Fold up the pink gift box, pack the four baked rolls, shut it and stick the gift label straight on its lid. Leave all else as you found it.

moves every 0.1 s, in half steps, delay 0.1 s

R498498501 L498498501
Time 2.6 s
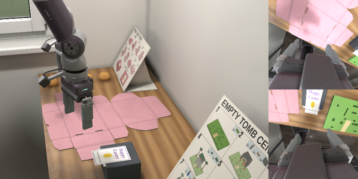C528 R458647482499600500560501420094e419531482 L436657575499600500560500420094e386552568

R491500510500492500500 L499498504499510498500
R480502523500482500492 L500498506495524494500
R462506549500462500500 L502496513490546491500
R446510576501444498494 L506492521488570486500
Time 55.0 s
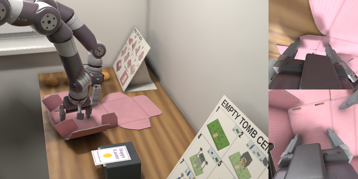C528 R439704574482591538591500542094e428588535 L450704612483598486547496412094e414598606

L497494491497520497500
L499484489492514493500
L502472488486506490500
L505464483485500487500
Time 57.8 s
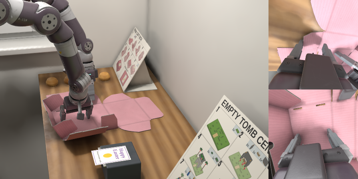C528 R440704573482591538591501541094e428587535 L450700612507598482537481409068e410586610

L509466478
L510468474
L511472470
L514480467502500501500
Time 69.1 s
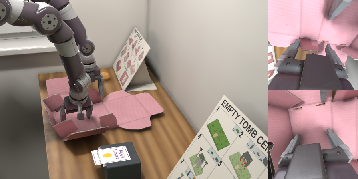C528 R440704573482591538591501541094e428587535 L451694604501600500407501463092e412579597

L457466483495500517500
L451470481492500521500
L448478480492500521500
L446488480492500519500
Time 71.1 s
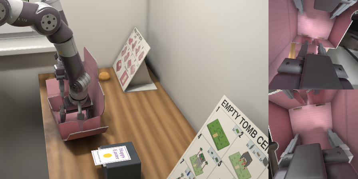C528 R440704573482591538591501541094e428588535 L431688595498600499407498462036e406566593

L506512502502500494500
R496512499 L505516504
R496498499 L505516504500502500500
R494480498
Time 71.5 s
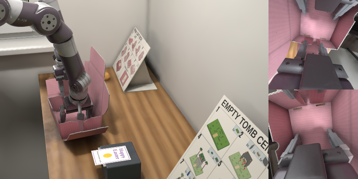C528 R440704573482591538591500541094e428588535 L432688596504600501408505462043e405565593

R498444499
R504416495498504501488 L500514500499500502500
R509412469492522506500
R515420442484540512484
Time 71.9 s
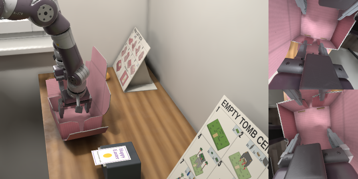C528 R439694572483591538591501540082e426578534 L432688596505600502407506463043e405565593

R520430420479554515500
R523440409476564516483
R528448400478570516500
R533454395480574519484
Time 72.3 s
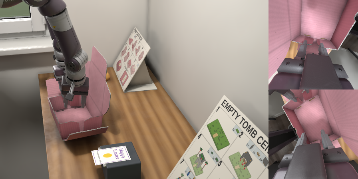C528 R443679557488594532599511505050e425561525 L432688596505600502407506463043e405565592

R546470395487576523500e506472464 Le518510503
R558488396494576527485
R564500398500572529500
R564506404502568528489
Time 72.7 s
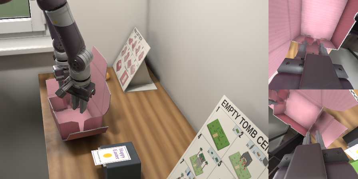C528 R452672536489595530585525453019e428555511 L432688596505600502407506463043e406565593

R562508410500564527500
R559512415500560527495
R547532435499546523500
R531554459500530515500
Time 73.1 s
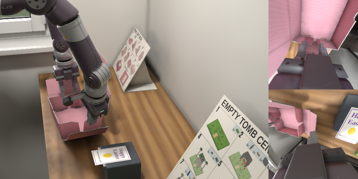C528 R464673517485592537549540422000e437561496 L432688596505600502407506463043e406565593

R514566481500516506500
R506566495
R500552500498502499500
R499534502
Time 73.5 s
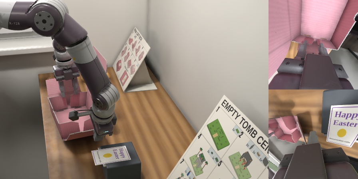C528 R468686512484590540534543417000e442574491 L432688596505600502407506462043e406565593

R499516502
hold
hold
hold
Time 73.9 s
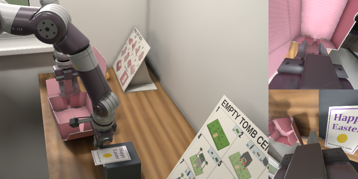C528 R468690512484590540534543416000e444577491 L432688596505600502407506463043e406565593

R496494522
R490488541500500500510 L499512502
R486474548500500500507
R482462547503500503513
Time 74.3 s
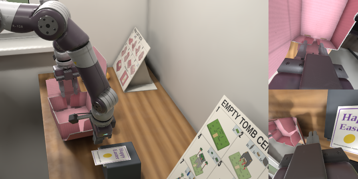C528 R467689517484591540534543416006e443576494 L432688596505600502407506463043e406565593

R483456543505500504500
R483458543509500505523
R482464545510498503500
R480472546510500503516
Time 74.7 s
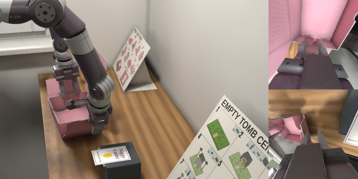C528 R463680525483588543533547418032e440569499 L432688596505600502407506463043e406565593

R479482548
R481488549503500503512
R481494549
R482502547500500500504
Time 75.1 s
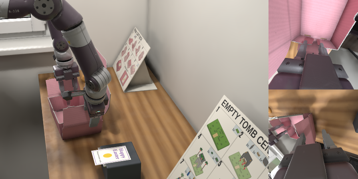C528 R460677535482587546532550419060e438566504 L432688596505600502407506463043e406565593

R484510541496500499500
R484514539494498498500
R485518537493500496500
R485524537491500495500
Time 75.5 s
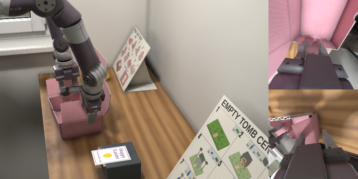C528 R456679543482588543533547418064e437566510 L432688596505600502407506463043e406565593

R485528537491500495500
R485532535490500497496
R489532530489500497500
R491532524487500494500 L499512502499500502495
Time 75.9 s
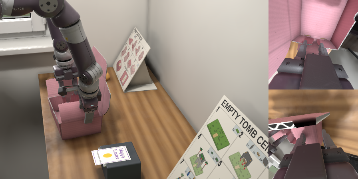C528 R453685550485592537534540415059e435568518 L432688596505600502407506463043e406565593

R493526517485500493500 L499514502
R495522509483500493493
R499522504479500492500
R500526500474500490491
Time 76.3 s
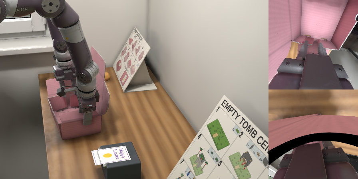C528 R452690553489596527536529411053e434571525 L432688596506600502407506463037e406565593

R501530496474500490500
R501534496478500491491
R502530492479500492500
R502530494482500490497
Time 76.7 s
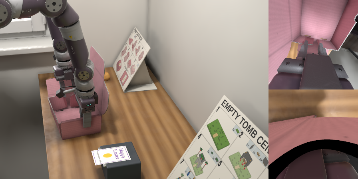C528 R453695552496599510537511408035e434572532 L432688596506600502407506463037e406565593

R504522495493500483500
R502512499504500474497
R501506496511500472500
R499504498514500467500
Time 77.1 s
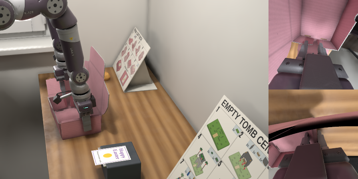C528 R454699551509599507537503407030e433575537 L432688596506600502407506463037e406565593

R498508499515500457500
R499510498514502448497
R500510494514502446508
R500506494514500454489
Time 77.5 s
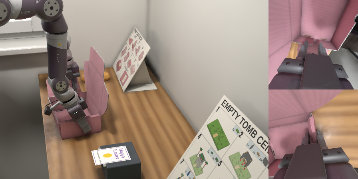C528 R454700551535592516538502407028e429578539 L432688596506600502407506463037e406565593

R500500492508500473500 L498512501
R501498490503500490471
R501498490
R501496490
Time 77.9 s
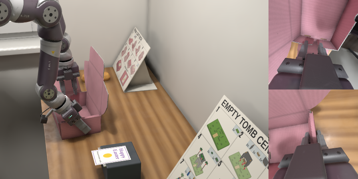C528 R454700550553582522538500407026e427584541 L432688596506600502407506463037e406565593

R501494496
R501492498
R501492498
hold
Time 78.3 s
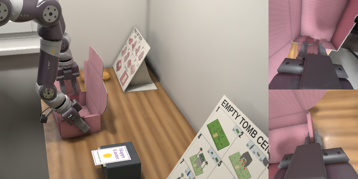C528 R454700549553582520537499407013e427583541 L432688596506600502407506463037e406565593

R501494498
hold
hold
hold
R499504498504498499508
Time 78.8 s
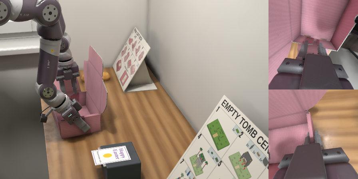C528 R454699549553582520537498407013e427582541 L432688596506600502407506463037e406565593

R499510498
R499514498
R500514500
R500520500
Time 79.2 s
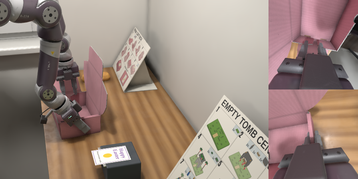C528 R454700549553582521537500407014e428584541 L432688596506600502407506463037e406565593

R500524500500498500508
R500526500
R500526500
R501526502
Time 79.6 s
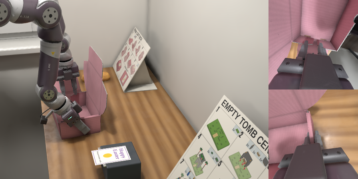C528 R454701549552583521537500407014e428584541 L432688596506600502407506463037e406565593

R501526502
R501526502
hold
hold
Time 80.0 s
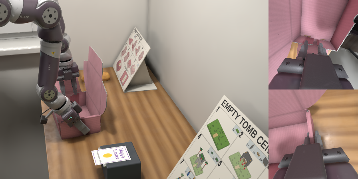C528 R454702549551583520537500407014e428584541 L432688596506600502407506463037e406565593

R502518501502498494490
R502512501
R502508501
R502504501
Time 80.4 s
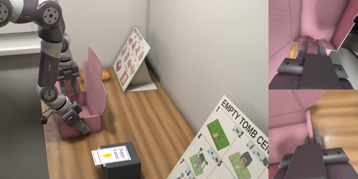C528 R454702549551584520537500407013e428584541 L432688596506600502407506463036e406565593

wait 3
R502506501
hold
hold
R502512501502498494509
R502516501
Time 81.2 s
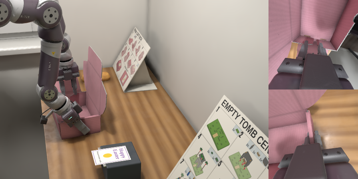C528 R454702549551584520537500407013e428584541 L432688596505600502407506463037e406565593

R502520501
R504522501
R504524501
R504526501
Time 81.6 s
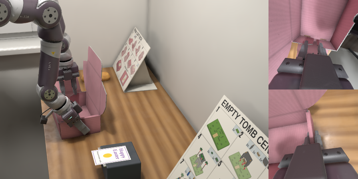C528 R454702549551584520537500407014e428584541 L432688596506600502407506463036e406565593

hold
R504528501502498492509
hold
R504502501500500500500 L504502501500500500500
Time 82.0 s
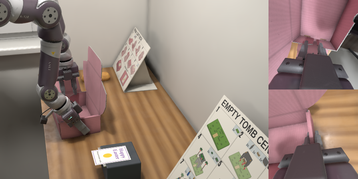C528 R453702549551584520537500407014e428584541 L432688596506600502407506463036e407565593

hold
hold
hold
hold
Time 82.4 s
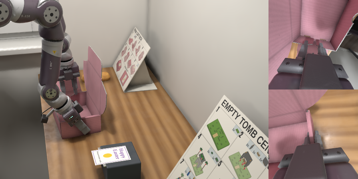C528 R454702549549585519537500407014e428583540 L432688596506600502407506463037e406565593

R500512500502500492508 L500488500
R501520498504498487500 L498472501
L494450505496492501500
L486436512491478502497
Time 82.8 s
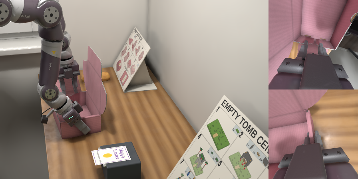C528 R454702550551584520537500407014e428584541 L432685596506600502407506463038e405563593

L471438527480452503500
L455452545470426503497
L455470566465408506500
L463482581464400510497
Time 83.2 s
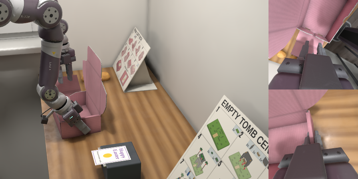C528 R454702550551583520537500407014e428584541 L427674602506599491424499435032e397552600

L476494589465402512500
L486502590466406515497
L490508589468412517500
L490514583471420521497
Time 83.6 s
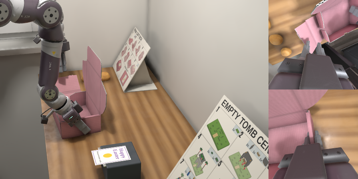C528 R454702550551583520537500407014e428584541 L421672619511595472484474405026e390554620

L491530564476438518500
L496548543484458512497
L498562520494478507500
L499566504499492502497
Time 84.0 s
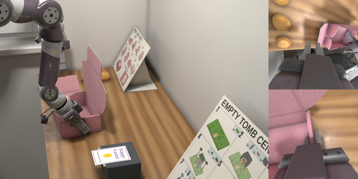C528 R454702550551584520537499407014e428584541 L420678634515591461531458415020e388564634

L499554496
L501536496502502499497
L501518498
L499506498502500501497
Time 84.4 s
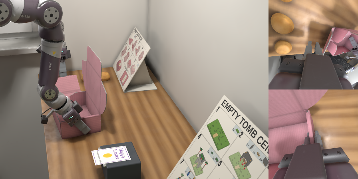C528 R454702550551584520538500407014e428584541 L420689634515590460534457416014e390574637

L499498496500500500500
L501498496500500500497
hold
L501500498500500500497
